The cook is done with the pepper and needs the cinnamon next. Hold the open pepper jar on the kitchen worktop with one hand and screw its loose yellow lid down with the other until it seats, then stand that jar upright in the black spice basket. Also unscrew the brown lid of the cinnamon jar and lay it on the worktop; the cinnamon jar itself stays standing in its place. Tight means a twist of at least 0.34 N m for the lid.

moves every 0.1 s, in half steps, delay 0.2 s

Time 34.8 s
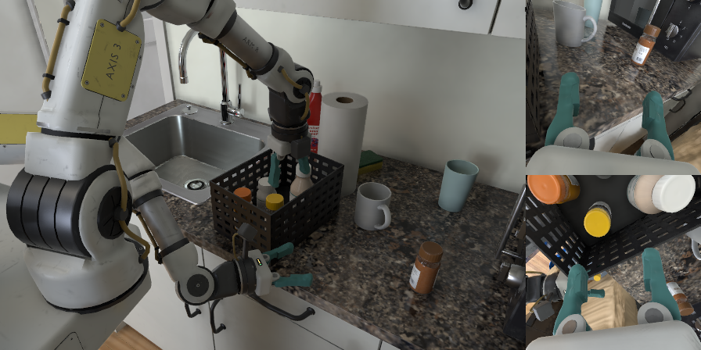C532 R511603413502600505585495553062e457506373 L515631382593509535535500406072e422573401

R550498468504542498500
R551498469506542499500
R552500467506542499500
R551498469506542499500
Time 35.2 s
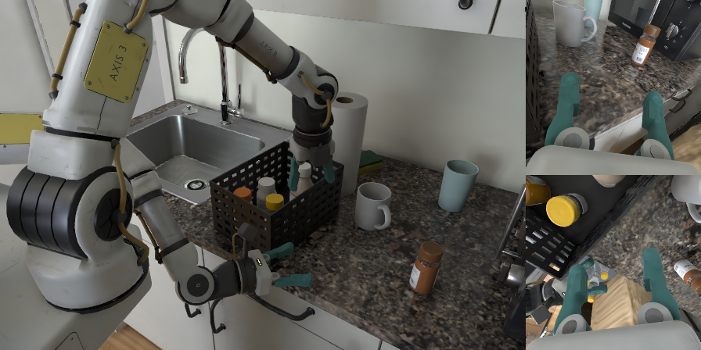C532 R522603407505600507596494526062e461507373 L515631382593509535535500406072e422573401

R553498470506542499500
R554498468506542499500
R552500467506542499500
R552500467507542497500
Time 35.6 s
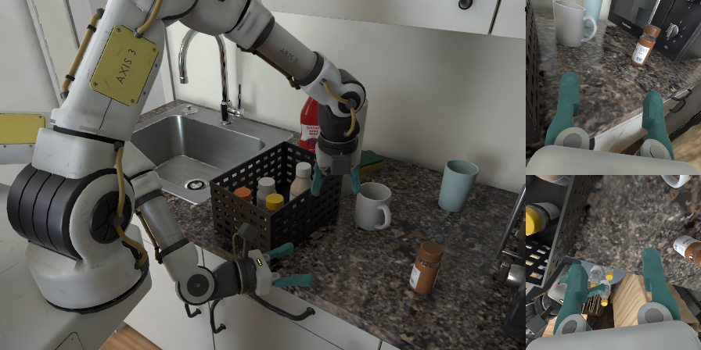C532 R533603401507599509600493497062e465510374 L515631382593509535535500406072e422573401

R554500468507542497500
R554500468507542497500
R555502467506542499500
R555506467506542499500
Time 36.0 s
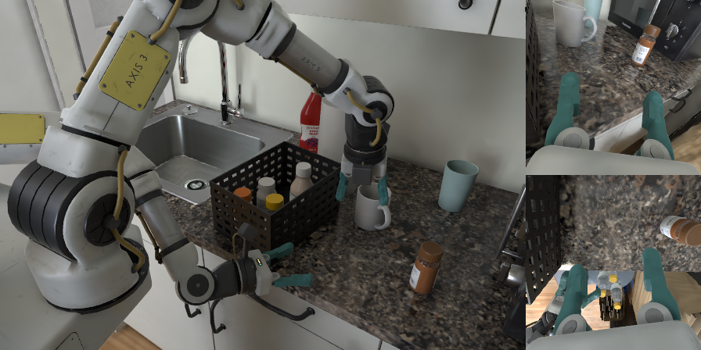C532 R544604395510599510595493468062e471513375 L515631382593509535535500406072e422573401

R558508466507542497500
R555512467507540497500e543526490
R555512467508542498500e546526485
R557516468508542498500
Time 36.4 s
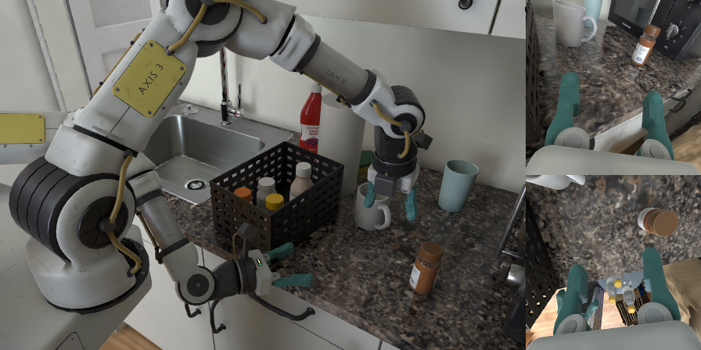C532 R556606389514598511581495442062e477518376 L515631382593509535535500406072e421573401

R557520468508540498500
R552526472508536498500
R544528476507532497500
R529522485504522498500
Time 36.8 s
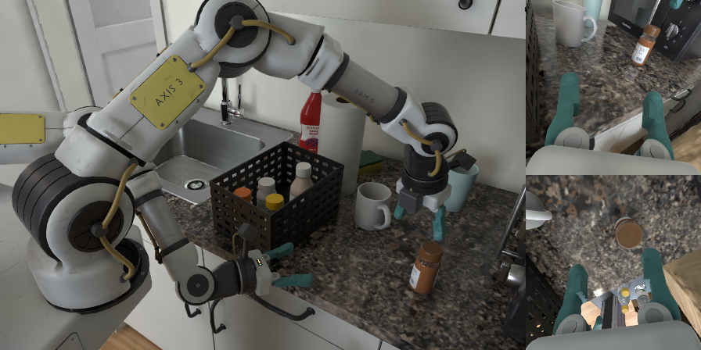C532 R568610383517598511562498421062e486524373 L515631382593509535535500406072e421573401

R514514493
R504506498501504498500
hold
hold
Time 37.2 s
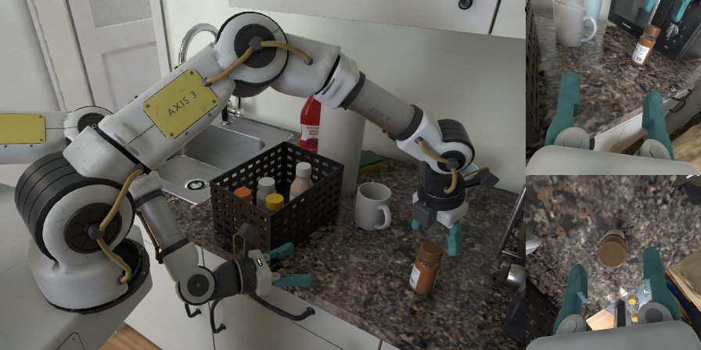C532 R574614380519597511551500414062e491530373 L515631382593509535535500406072e421573401

hold
R496506499
R497518501
R498534503500498500500
R499544504
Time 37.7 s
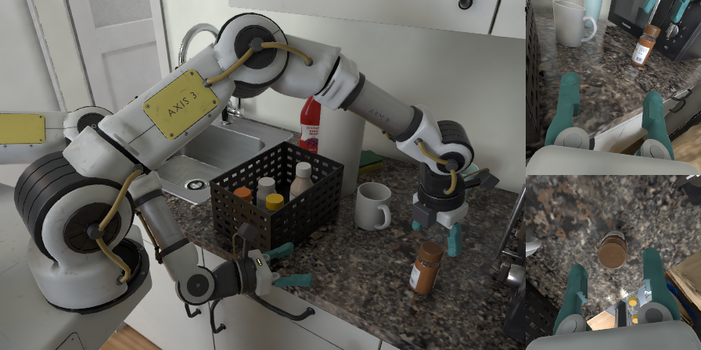C532 R574615380520597512550500414062e492531373 L515631382593509535535500406072e421573401

R501540503
R501528503501500498500
R499514502
hold
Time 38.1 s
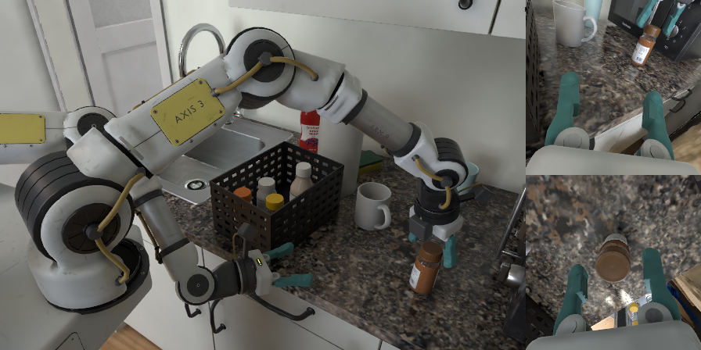C532 R574623381519597512551500414062e494535373 L515631382593509535535500406072e421573401

hold
R497498498500500500460
R498498499500500500460
R498498499500500500460
hold
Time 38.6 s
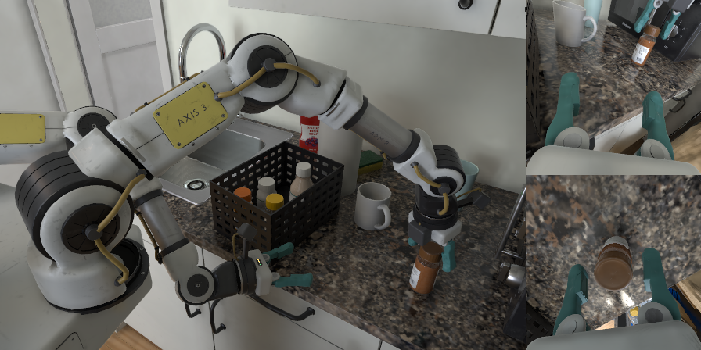C532 R575625381520597512551500414062e495537373 L515631382593509535535500406072e421573401

R497496498500500500460
R496496499500500500490
R497496498501500498490
R497496498501500498490
